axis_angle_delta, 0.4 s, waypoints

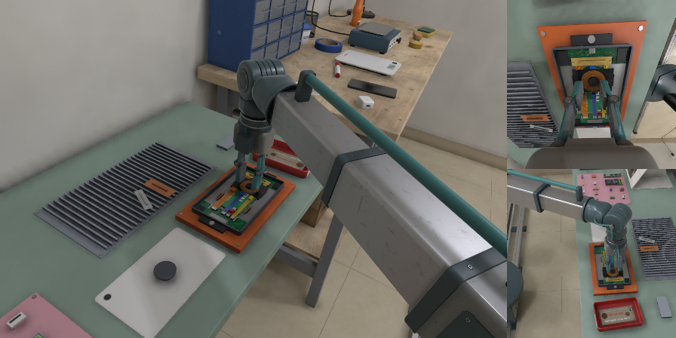R 685 -412 44, 0 0 -100, -100 0 0, 28. Camera 403 129 509, 37 -72 -58, -85 -51 10

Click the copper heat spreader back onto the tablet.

position: 13.0 9.2 0.7; rotation: 0.03 1.00 -0.07 0.5; gripper: 5.2
